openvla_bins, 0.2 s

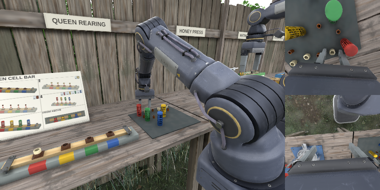R 530 -133 663, 3 96 28, -89 15 -44, 110. L 15 87 816, 3 96 28, -100 4 -4, 40. Base. Camera 339, -3 -96 -28

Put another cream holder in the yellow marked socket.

128 128 128 128 128 128 255 128 129 128 128 128 128 93 128 128 128
